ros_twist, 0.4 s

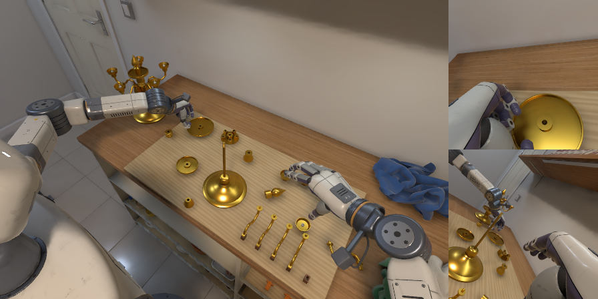R 497 -245 1090, 22 49 -84, 34 77 53, 96, tips 15 -12 123, 21 106 124, 4 106 125, -13 107 122, -28 104 102. L 684 293 915, 17 -32 -93, -87 -48 0, 23, tips 16 -21 106, 17 -73 107, 6 -44 74, -10 -40 66, -22 -39 60. Base. Camera 131 -288 1603, 54 40 -74, 59 -81 -1

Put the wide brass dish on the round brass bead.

right_twist: {linear: {x: 0.000, y: 0.000, z: 0.000}, angular: {x: 0.00, y: 0.00, z: 0.00}}
right_gripper: {position: 0.096}
right_thumb: {thumb_x: 0.000, thumb_y: 0.000, thumb_z: 0.000}
right_index: {index_x: 0.000, index_y: 0.000, index_z: 0.000}
right_middle: {middle_x: 0.000, middle_y: 0.000, middle_z: 0.000}
right_ring: {ring_x: 0.000, ring_y: 0.000, ring_z: 0.000}
right_little: {little_x: 0.000, little_y: 0.000, little_z: 0.000}
left_twist: {linear: {x: 0.008, y: 0.013, z: -0.002}, angular: {x: 0.00, y: 0.00, z: 0.02}}
left_gripper: {position: 0.023}
left_thumb: {thumb_x: 0.000, thumb_y: 0.000, thumb_z: 0.000}
left_index: {index_x: 0.000, index_y: 0.000, index_z: 0.000}
left_middle: {middle_x: 0.000, middle_y: 0.000, middle_z: 0.000}
left_ring: {ring_x: 0.000, ring_y: 0.000, ring_z: 0.000}
left_little: {little_x: 0.000, little_y: 0.000, little_z: 0.000}
cmd_vel: {linear: {x: 0.000, y: 0.000}, angular: {z: 0.000}}
